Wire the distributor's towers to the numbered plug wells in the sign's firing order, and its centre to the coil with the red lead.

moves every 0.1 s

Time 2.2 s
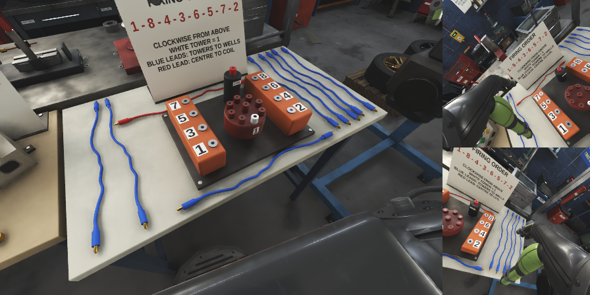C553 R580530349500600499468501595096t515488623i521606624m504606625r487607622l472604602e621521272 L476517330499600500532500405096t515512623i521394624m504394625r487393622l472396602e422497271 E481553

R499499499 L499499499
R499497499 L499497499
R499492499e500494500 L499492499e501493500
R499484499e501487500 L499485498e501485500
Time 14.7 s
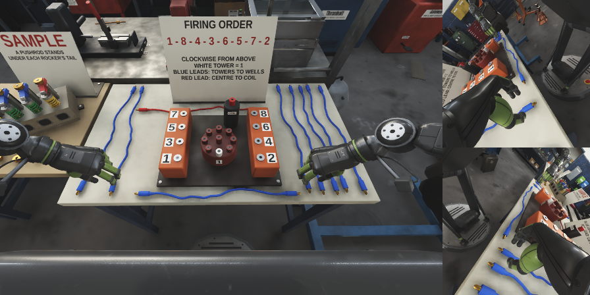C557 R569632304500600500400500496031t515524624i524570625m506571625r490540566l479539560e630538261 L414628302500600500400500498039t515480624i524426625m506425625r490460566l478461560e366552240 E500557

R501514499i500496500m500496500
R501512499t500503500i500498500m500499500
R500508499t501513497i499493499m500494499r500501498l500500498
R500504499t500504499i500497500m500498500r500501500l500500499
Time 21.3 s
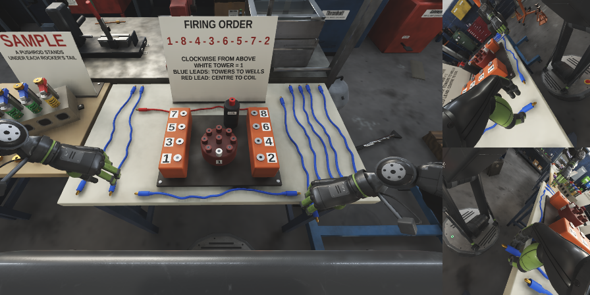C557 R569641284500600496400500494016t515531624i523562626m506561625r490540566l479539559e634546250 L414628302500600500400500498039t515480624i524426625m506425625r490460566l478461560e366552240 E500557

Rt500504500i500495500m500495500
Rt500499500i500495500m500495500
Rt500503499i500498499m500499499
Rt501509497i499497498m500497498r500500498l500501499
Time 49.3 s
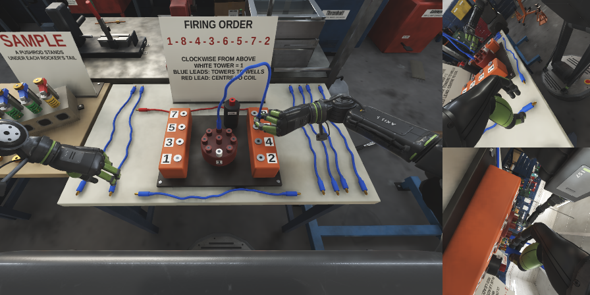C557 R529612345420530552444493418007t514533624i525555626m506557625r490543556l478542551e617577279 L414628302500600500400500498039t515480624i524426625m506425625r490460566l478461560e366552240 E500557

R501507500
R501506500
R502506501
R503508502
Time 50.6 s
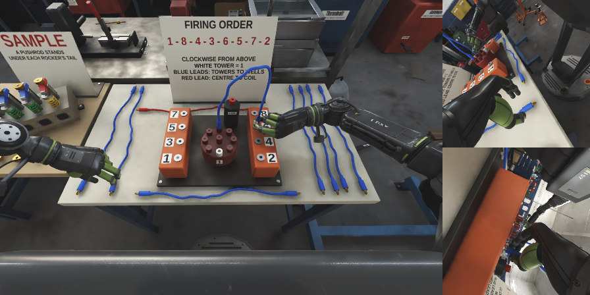C557 R529616347420529552444492417007t514533624i524555626m506557625r490543556l478542551e615579281 L414628302500600500400500498039t515480624i524426625m506425625r490460566l478461560e367552241 E500557

R505511503
R506514503
R506516504t508546472i493473486
R507517505
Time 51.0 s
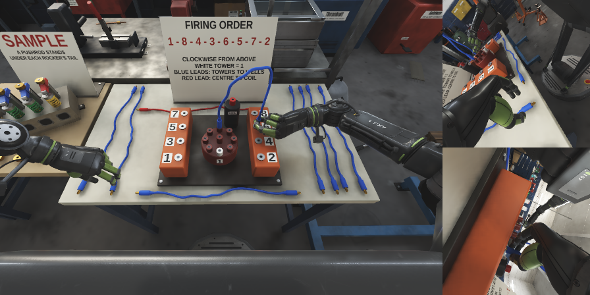C557 R530617348419528552445492417007t513534624i524556626m506557625r490543556l478542551e615580282 L414628302500600500400500498039t515480624i524426625m506425625r490460566l478461560e367552241 E500557

R507517506
R508513506
R507513506499502497500
R506513505499502496500
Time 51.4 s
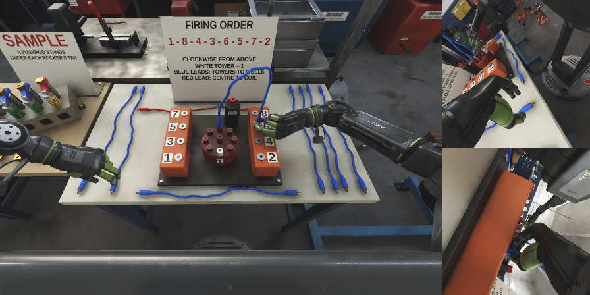C557 R530617348419528551445492417007t512535624i524556627m506558625r490543556l478542551e615581283 L414628303500600500400500498039t515480624i524426625m506425625r490460566l478461560e367552242 E500557

R506513503
R505512502500502498500
R504508502
R503504501
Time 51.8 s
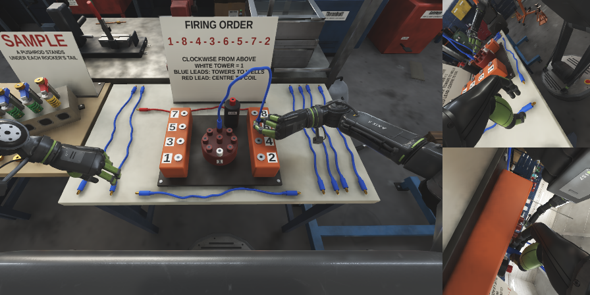C557 R530617347420529552444493418007t513534624i524556626m506557625r490543556l478542551e615581281 L414628302500600500400500498039t515480624i524426625m506425625r490460566l478461560e367552241 E500557

R502499500
R501495499
R500495499
Re502495500
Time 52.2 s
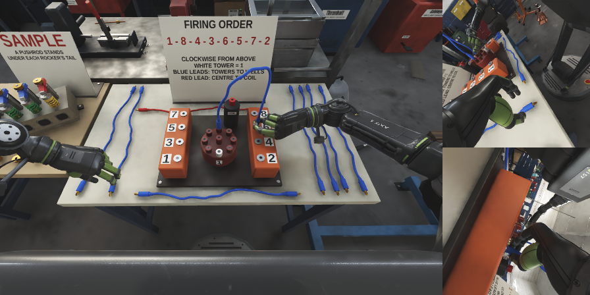C557 R529617346420530552443493418007t514534624i525556626m506557625r490543556l478542551e616579280 L414628302500600500400500498039t515480624i524426625m506425625r490460566l478461560e366552240 E500557

hold
hold
hold
R501497499t505540478i494476488m499481489 L500507499t500496500i500503500m500503500
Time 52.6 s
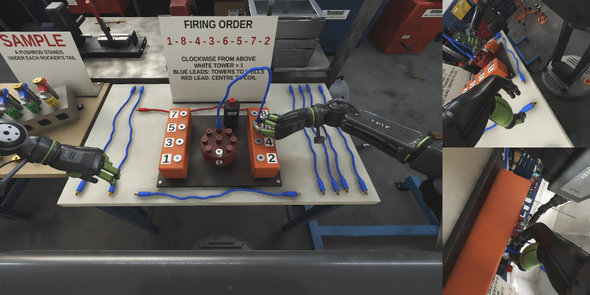C557 R529616346421530553443493418007t515534624i525556626m506557625r490543556l478542551e616578280 L414628302500600500400500498039t515480624i524426625m506425625r490460566l478461560e366552239 E500557

R501498499t501519494i497490496m499491496 L500515500t500495500i500505500m500504500
Rt500499500i500501500m500501500 L500518500m500504500
R502498498t500497500i501503500m501503500 L500517500t500496500i500505500m500504500
R503497497t500496500i500504500m501505500 L500513499m500504500
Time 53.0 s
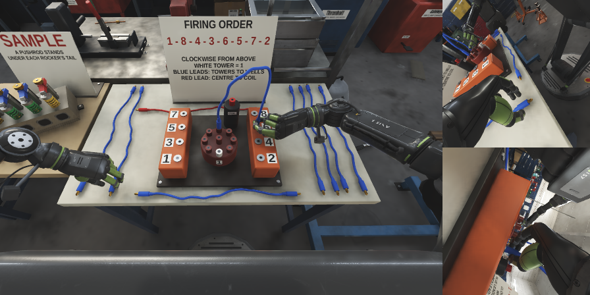C557 R530616346420530553443493418013t515531624i525559627m506560626r490543556l478542551e616579280 L414636302500600500400500498029t515475624i524432625m506430625r490460566l478461560e367553243 E500557

R504498496t500488499i501517499m500514499r500498503l500500502 L500509499t501491498i499504499m500504499r500500499l501500499
Rt500485500i499517499m500516500r500499503l500499503 L501505499t500499500i500501500m500502500r500500501l501500500
Rt500490500i499513499m500511500r500498507l501497504 Lt501490498i499505499m500504499r500500499l501500499
Rt500497500i499504499l501498505 Lt500504501i500498501m500499501r500500501l500500501
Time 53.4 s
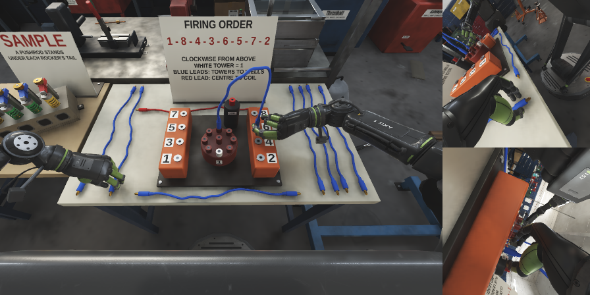C557 R530616345421530553443493418042t515518624i524575626m506574625r490541561l479540555e617578279 L414638302500600500400500498018t516468623i523436625m506434624r490460566l479461559e367554244 E500557

Rr500500504l500500503 Lt500493498i500503499m500503499r500500499l500500499
Rt500501500i500499500r500500502l500500503 Lt499506502i500497501m501499501r500500501l500500501
Rr500500502 Lt500504501
Rl500500502 L500500499m500498501
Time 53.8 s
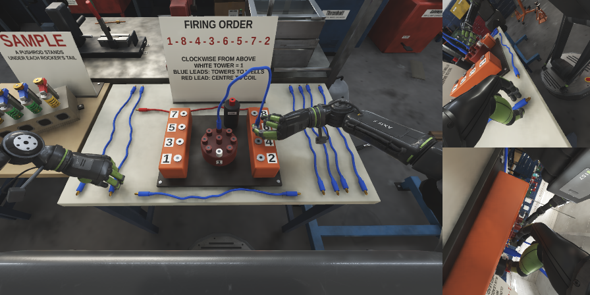C557 R530616345421530553443493418040t515519624i524574625m506574625r490541565l478539558e617578279 L414638302500600500400500498023t515472624i523434626m507434625r490460566l479461560e367554244 E500557

L500502499t500502500
Rr500499501l501500501 L501504499l500500499
L501505499
L501505499
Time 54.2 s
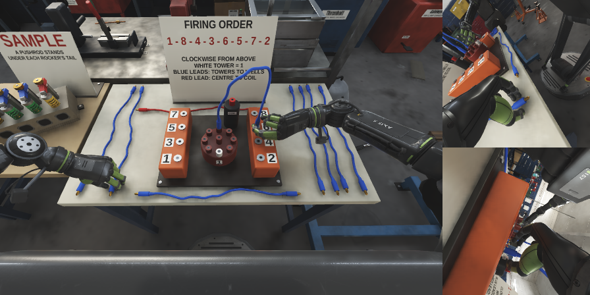C557 R530616345421530553443493418040t515519624i524574625m506574625r490540566l479539559e617578279 L414640302500600500400500498025t515473624i523433626m506433625r490460566l479461559e367555245 E500557

L501499499
L500499499i501500500
hold
hold
hold
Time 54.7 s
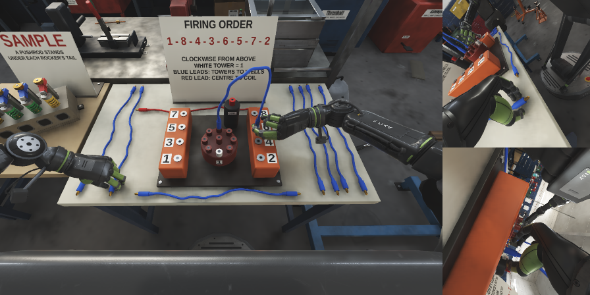C557 R530616345420530553443493418040t515519624i524574625m506574625r490540566l479539559e617578279 L414640302500600500400500498025t515473624i524433626m506433625r490460566l479461559e367555245 E500557

hold
Li500502500m500501500
L501498499500501501500t500496500i500506500m500505500
L501497499
L501498500t500496500i499506500m500505500
Lt500496500i499506500m500505500
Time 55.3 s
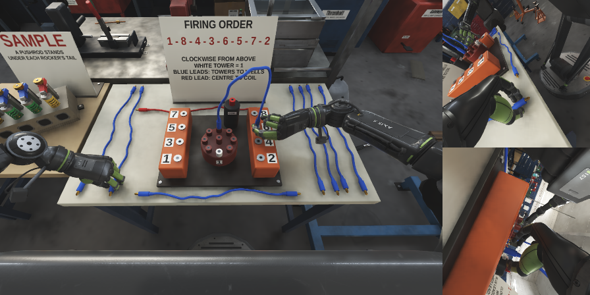C557 R530616345420530553443493418040t515519624i524574625m506574625r490540566l479539559e617578279 L414639302500600500400499499017t515470624i524439626m506437625r490460566l479461559e367555245 E500557

L501500499i500506500m500505500
Lt500496500i500502499m500505500
L500500499t500499500i500503499m500501500
Lt500494499i499504499m500502499r500500499
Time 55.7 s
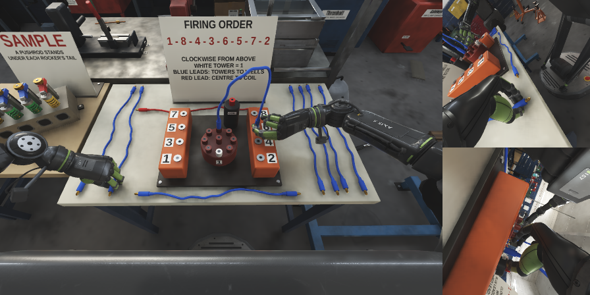C557 R530616345420530553443493418040t515519624i524574625m506574625r490540566l479539559e616578279 L414639302499600500400499499012t515468625i524442626m506442626r490460566l479461559e367555245 E500557

Lt501490497i499507498m500504498r500500497l500499498
Lt501487495i498508497m500505497l501500497
L500500498r500500497l501499497
L500499494t501488496r500500497l501499498
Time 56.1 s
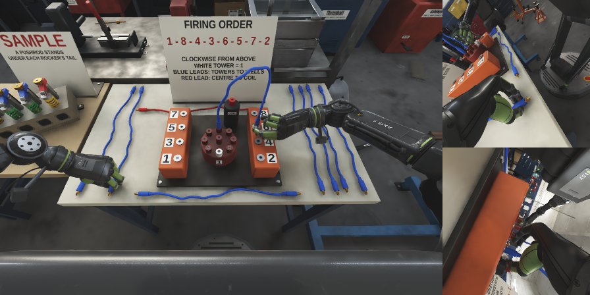C557 R530616345421530553443493418040t515519624i524574625m506574625r490540566l479539559e617578279 L414640302500600500400500499010t515467624i524443626m506442625r490460564l479461557e367555245 E500557

L500497487i499507498r500500497l500500498
L501497477t502488497r500500497l500500498
L501497469
L501497465r500500497l500499498
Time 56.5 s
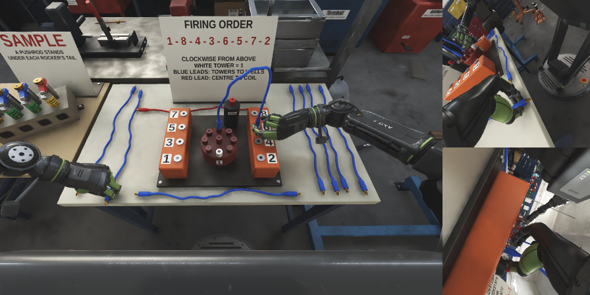C557 R530616345420530553443493418040t515519624i524574625m506574625r490540566l479539559e617578279 L414639293499600500400499499010t515467624i524443626m506442625r490460560l479460554e366551237 E500557

L501498466
L501499474
L501500483r499499498l500499498
L501499492
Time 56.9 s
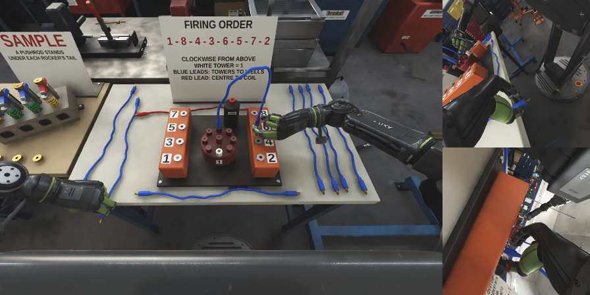C557 R530616346421530553443493418040t515519624i524574625m506574625r490540566l479539559e616578280 L414639282500600500400500499010t515467624i524443626m506442625r490460558l479459553e367547230 E500557

hold
Lr500499499
hold
hold
L500500499t501494498i499504499m500502499
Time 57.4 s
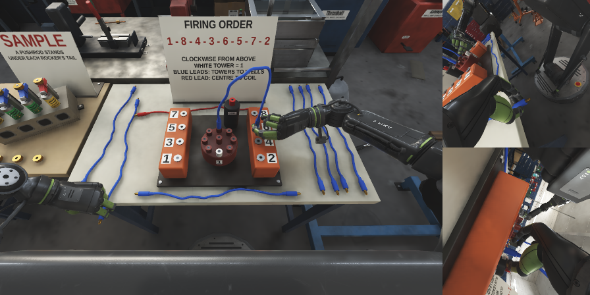C557 R530616346420530553443493418040t515519624i524574625m506574625r490540566l479539559e617578279 L414639282500600500400500499010t515467624i524443626m506442625r490458556l478459551e367547229 E500557

L500501499500501500500t500501500i500501500m500501500
L500502500499502500500t500502500i500498500m500498500
L500503500498503500500t500504500i500496500m500496500
L500503500497504500500t500509500i501486499m500489500r500501502l500501501
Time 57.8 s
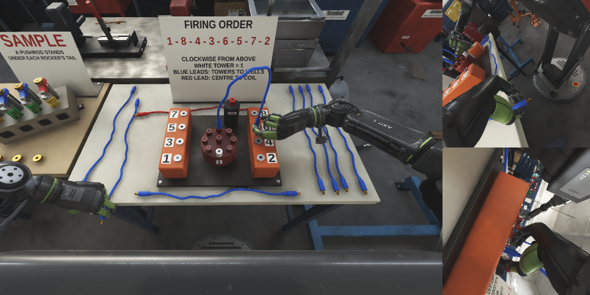C557 R530616346421530553443493418040t515519624i524574625m506574625r490540566l479539559e617578280 L414640282500600498400500501014t515470624i524441626m506440625r490458556l478459551e367548231 E500557

L500503501498503500500t500508500i500488499r500503503l501503503
Lt500504500i499492499r500501506l500502505
hold
Lr500500503l500500503
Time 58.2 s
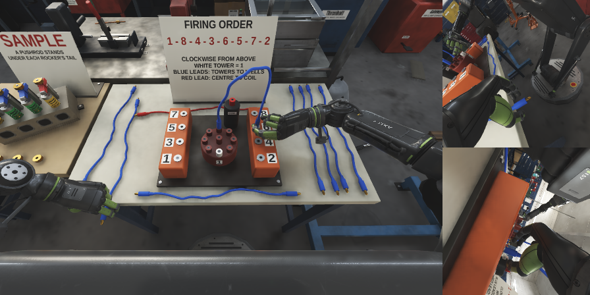C557 R530616345420530553443493418040t515519624i524574625m506574625r490540566l479539559e617578279 L414641282500600496400500504031t515476624i523430625m506431625r490460562l478461556e366549233 E500557

Li500501500r500500502
Lr500500502l501500502
Lr500500502
Lr500500502
Lr500500502l500500502
Lt500495500i500504500m500505500
L500500499
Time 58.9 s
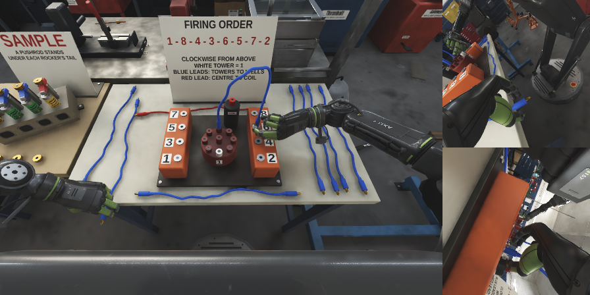C557 R530616345421530553443493418040t515519624i524574625m506574625r490540566l479539559e617578279 L414641282500600497400500504026t515474624i524433625m506433625r490460566l479461560e366549233 E500557

L499501499500499500500m500505500
Lt500496500i500504500m500505500
Lt500496500m500505500
Li500504500m500505500
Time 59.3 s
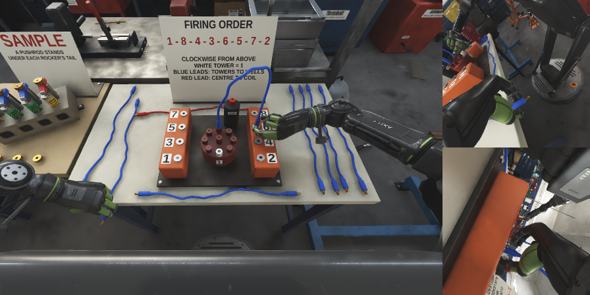C557 R530616345421530553443493418040t515519624i524574625m506574625r490540566l479539559e617578279 L413641282500600496400500503016t515469624i524437625m506439625r490460566l479461560e366549233 E500557

Lt500496500i500504500m500505500
Lt500496500i500504500m500505500
Lt500501500i500504500m500500499
Li500504500
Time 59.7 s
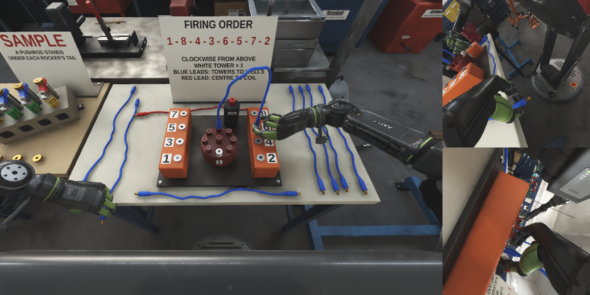C557 R530616345420530553443493418040t515519624i524574625m506574625r490540566l479539559e617578279 L413641282500600496400500503013t515469625i524441625m507441626r490460566l479461560e366549233 E500557

Lt500496499i500501500m500503499
Lt501489497i499501499m499506498r500499499l500500499
Lt502483495i499503498m499508497r500500497l501500497
Lt502483495i499506498m499508497
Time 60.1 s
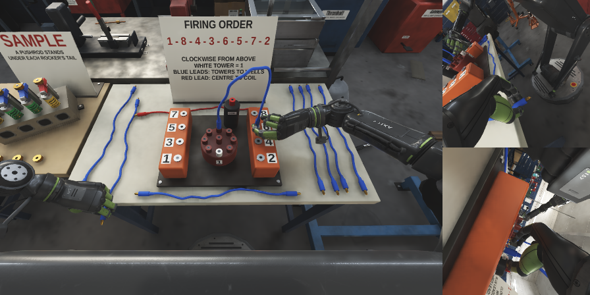C557 R530616345421530553443493418040t515519624i524574625m506574625r490540566l479539559e617578279 L413641282500600496400500503010t515467624i523441625m506442625r490460564l479461558e366549233 E500557

Lt501485496r500500497
R502498498 L501497499t501481494i499509497m500511496r500500497l501500497
R508495492497502498500 L505485500t503468485i497516493m499518491
R515491484494503496500 L510472502t506455473i496523488m498524485r500500497
